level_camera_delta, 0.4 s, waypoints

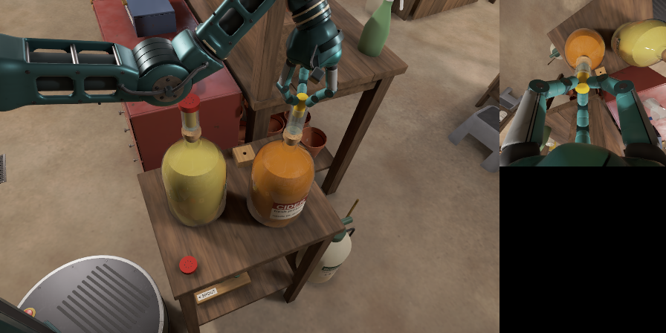R 139 436 516, 3 100 0, -82 3 57, 15, tips 0 -17 150, 14 8 150, -13 8 150. Base. Camera 1559, 6 79 61, 100 -8 0

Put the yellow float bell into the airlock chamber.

R500507500500500500487t500503499i496498499m504498499
